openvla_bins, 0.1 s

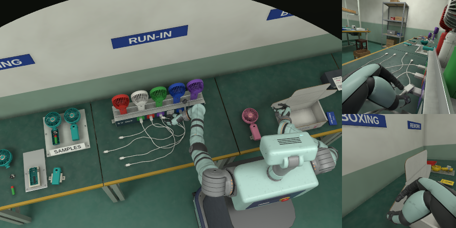R 570 -40 1825, -42 -37 83, 85 -46 23, 14, tips 13 21 105, 13 58 105, 6 37 62. L -27 26 1996, -68 -14 72, 53 -77 36, 7, tips 13 -25 105, 13 -53 105, 5 -37 62. Base. Camera 1894, 2 -41 -91

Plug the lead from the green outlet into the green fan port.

128 128 128 128 128 128 45 128 128 128 128 128 128 128 128 128 128 128 128 128 128 128 7 128 123 128 128 131 129 128 128 128 128 128 128
